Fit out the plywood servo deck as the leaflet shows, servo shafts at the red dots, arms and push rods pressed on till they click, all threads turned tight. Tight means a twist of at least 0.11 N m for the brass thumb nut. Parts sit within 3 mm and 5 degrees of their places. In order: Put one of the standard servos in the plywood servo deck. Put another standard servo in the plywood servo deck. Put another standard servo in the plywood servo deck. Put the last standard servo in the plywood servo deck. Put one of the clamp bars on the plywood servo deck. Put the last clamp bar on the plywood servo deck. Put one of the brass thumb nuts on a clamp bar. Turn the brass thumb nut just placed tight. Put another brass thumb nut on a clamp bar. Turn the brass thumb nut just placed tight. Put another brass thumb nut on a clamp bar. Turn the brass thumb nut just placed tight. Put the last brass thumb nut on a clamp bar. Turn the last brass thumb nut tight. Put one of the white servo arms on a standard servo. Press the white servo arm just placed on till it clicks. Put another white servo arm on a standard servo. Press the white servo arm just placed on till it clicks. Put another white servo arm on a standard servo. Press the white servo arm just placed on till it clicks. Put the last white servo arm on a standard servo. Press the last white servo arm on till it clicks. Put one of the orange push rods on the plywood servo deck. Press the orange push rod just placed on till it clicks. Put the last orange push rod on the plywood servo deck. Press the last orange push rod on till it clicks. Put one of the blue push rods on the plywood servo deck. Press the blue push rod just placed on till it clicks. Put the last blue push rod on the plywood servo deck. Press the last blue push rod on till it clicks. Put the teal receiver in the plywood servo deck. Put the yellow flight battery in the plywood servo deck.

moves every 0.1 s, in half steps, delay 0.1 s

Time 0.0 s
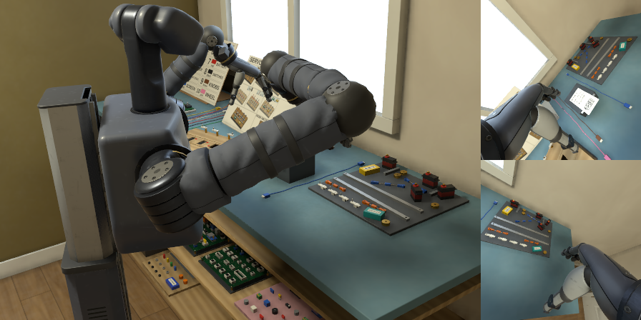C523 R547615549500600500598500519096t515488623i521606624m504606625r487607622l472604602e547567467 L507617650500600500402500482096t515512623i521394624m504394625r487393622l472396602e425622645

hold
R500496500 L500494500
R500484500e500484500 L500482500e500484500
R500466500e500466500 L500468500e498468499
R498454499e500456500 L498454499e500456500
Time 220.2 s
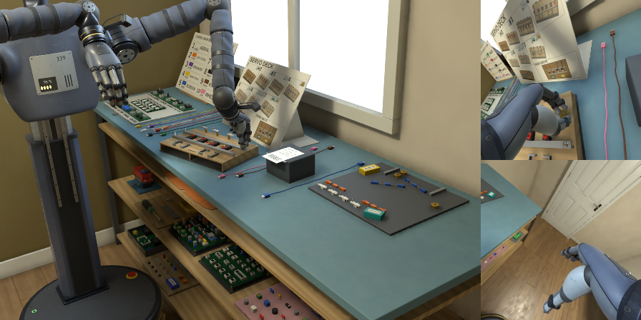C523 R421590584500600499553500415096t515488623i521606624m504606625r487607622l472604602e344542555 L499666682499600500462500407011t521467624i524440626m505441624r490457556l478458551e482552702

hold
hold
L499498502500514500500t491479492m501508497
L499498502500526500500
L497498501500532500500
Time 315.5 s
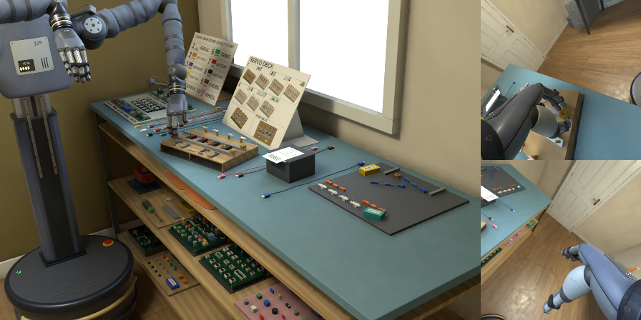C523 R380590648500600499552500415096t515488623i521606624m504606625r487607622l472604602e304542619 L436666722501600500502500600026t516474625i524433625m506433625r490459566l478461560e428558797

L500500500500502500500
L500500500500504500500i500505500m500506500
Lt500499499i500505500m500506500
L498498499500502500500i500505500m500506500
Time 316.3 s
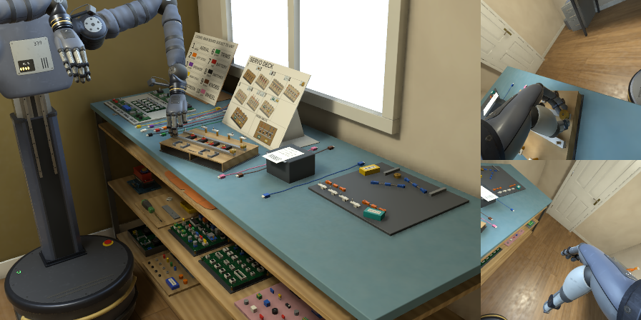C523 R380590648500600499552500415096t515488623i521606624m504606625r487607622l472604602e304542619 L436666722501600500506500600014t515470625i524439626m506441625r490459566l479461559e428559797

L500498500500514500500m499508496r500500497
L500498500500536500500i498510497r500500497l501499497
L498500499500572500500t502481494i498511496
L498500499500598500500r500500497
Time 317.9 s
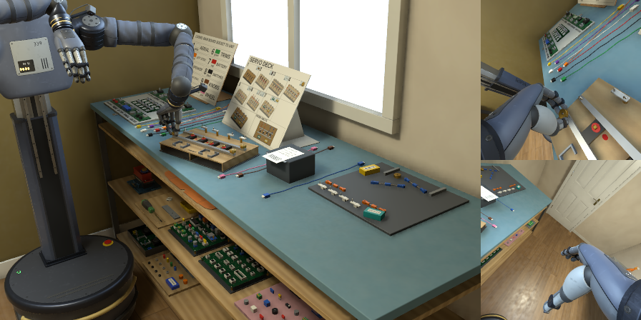C523 R380590648500600499552500415096t515488623i521606624m504606625r487607622l472604602e303542619 L436666722499600499551499414012t513467624i523439625m505440625r490458556l478459551e443587771

L502498501501604498500
L502498501501606498500
L502498501501606498500
L502498501500604500500
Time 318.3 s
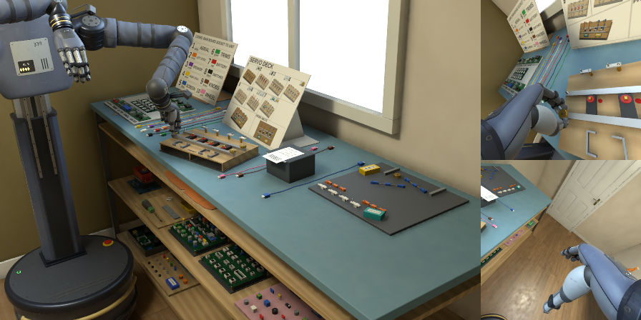C523 R380590648500600499552500415096t515488623i521606624m504606625r487607622l472604602e303543619 L436666722499600500475499403012t513467624i523439625m505440625r490458556l478459551e444589768

L502498501500604500500
L502498501500604500500
L502498501498604499500t504481494r499499500l500499500
L502498501498590499500
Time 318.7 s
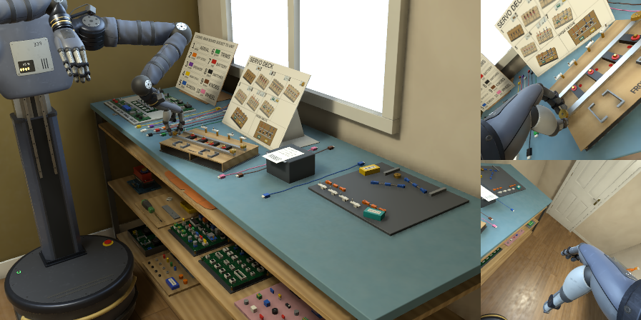C523 R380590648500600499552500415096t515488623i521606624m504606625r487607622l472604602e303543619 L436666722499600501414500448012t513468625i523440625m505441625r490458556l478459551e442586774

L502498501498562499500
L501498498500534500500
Lt503480493m500506497
hold
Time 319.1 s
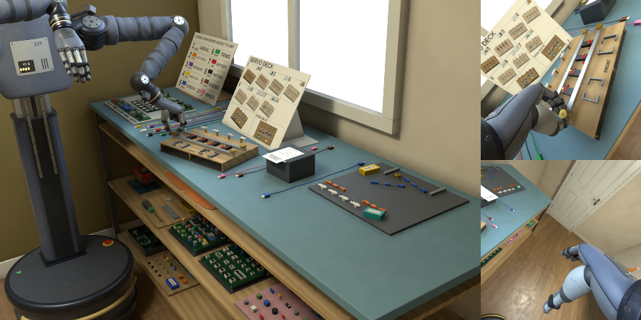C523 R380590648500600499552500415096t515488623i521606624m504606625r487607622l472604602e303543619 L436666722500600502401500486012t514468625i523440625m505441625r489457556l478458551e439581783

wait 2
L501498498497498501500t501490497i499505498m500503499
L501496498497494501500t500501500i500501500m500501500
L501496498498484499500t500501500i500498500m500498500
L499498497500470500500t500502500i500497500m500497500
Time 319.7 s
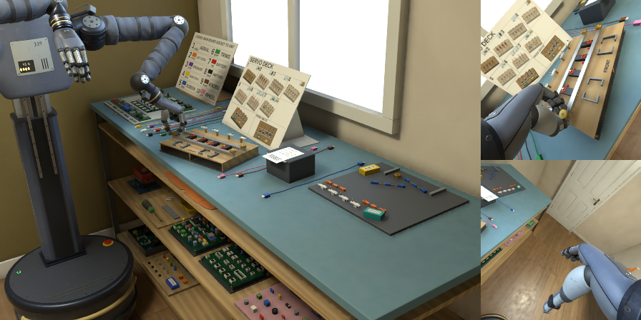C523 R380590648500600499552500415096t515488623i521606624m504606625r487607622l472604602e303543619 L436666722500600501401500485014t514469625i523439625m505441625r489457556l478458551e439581784

L498500499499440502500t501502500i500495500m500496500
L500500500499412502500t501504499i500495500m500494500r500501502l500501501e521526442
L498502499500400500500t501503499r500501504l501502505
L498502499500398500500m501496500l500501503
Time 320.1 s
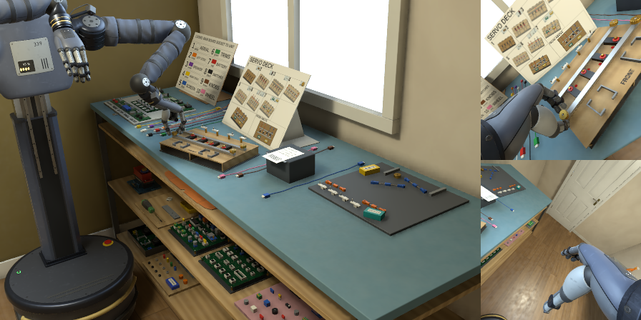C523 R380590648500600499552500415096t515488623i521606624m504606625r487607622l472604602e303542619 L436666722500600500415500447022t514473625i523435625m505437625r490458557l478458551e442585776

L497502501499396502500t501500500r500501506l501501505
L499500502499396502500l501501504
L500500500502398501500r500501505
L500500500502398501500t500499500r500500502l500500502
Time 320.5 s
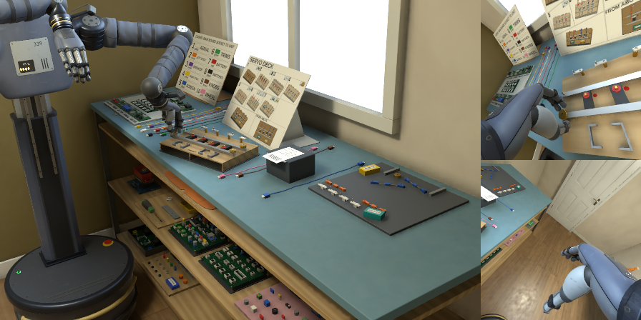C523 R380590648500600499552500415096t515488623i521606624m504606625r487607622l472604602e303542619 L436666722500600499474499403026t515475624i523433625m506433625r490459563l478460557e444589768

L500500500499398502500r500500502l500500501e500486507
L499500502499400502500
L502500501500400500500
L501500503500400500500
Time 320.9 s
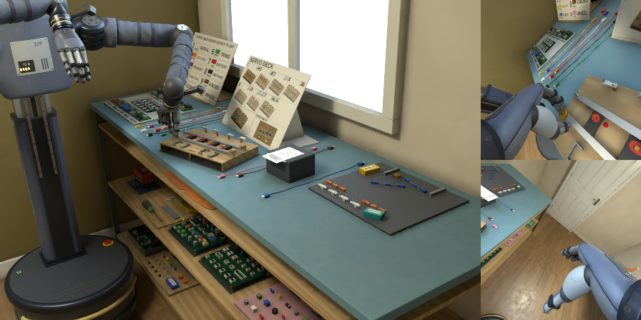C523 R380590648500600499552500415096t515488623i521606624m504606625r487607622l472604602e303543619 L436666722500600500547500412026t515474624i523433625m506433625r490459566l478461559e444587769

L501500503498400499500
L499500502498400499500
L499500502497398501500
L501498503497398501500
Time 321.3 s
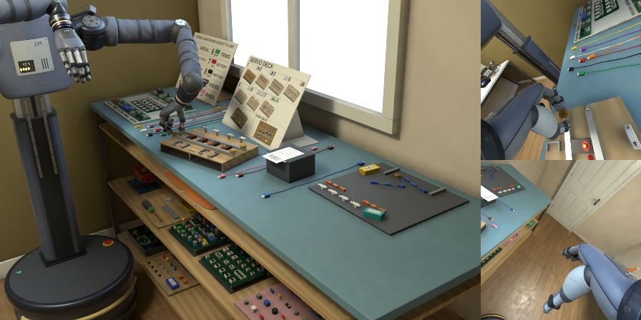C523 R381590648500600499552500415096t515488623i521606624m504606625r487607622l472604602e303543619 L436666722501600500595500467025t515474624i523433625m506433625r490459566l478461559e441583777

L501498503498400499500
L499500502500400500500
L499500502498400499500
L499500502498400499500
